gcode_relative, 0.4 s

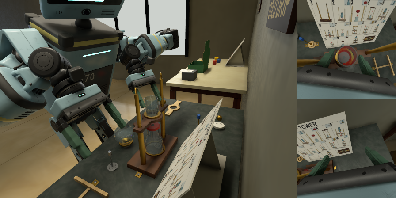R 498 -333 296, 64 1 -77, 1 -100 0, 110. L 455 -43 257, 54 -21 -82, -35 -94 1, 74. Base. Camera 760 -548 519, -49 78 -39, 86 50 -7

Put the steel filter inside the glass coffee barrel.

T1 G91 G1 X-38.2 Y26.6 Z-54.0 A-0.2 B8.7 C3.8 S41.5
T2 G91 G1 X-44.0 Y31.2 Z-1.6 A-0.2 B-1.0 C3.6 S77.8
